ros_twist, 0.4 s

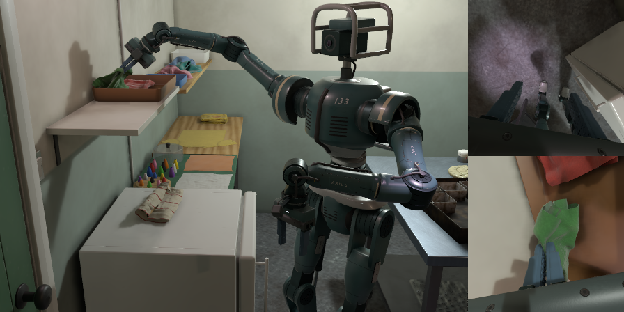R 526 -650 533, 54 -52 -65, -47 45 -76, 4. L 483 215 156, 0 0 -100, 3 -100 0, 67. Base. Camera 1286 964 773, -59 -74 -32, -78 63 0

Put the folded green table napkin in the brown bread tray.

right_twist: {linear: {x: -0.015, y: 0.015, z: -0.003}, angular: {x: 0.03, y: 0.02, z: 0.00}}
right_gripper: {position: 0.006}
left_twist: {linear: {x: 0.000, y: 0.000, z: 0.000}, angular: {x: 0.00, y: 0.00, z: 0.00}}
left_gripper: {position: 0.067}
cmd_vel: {linear: {x: 0.000, y: 0.000}, angular: {z: 0.000}}
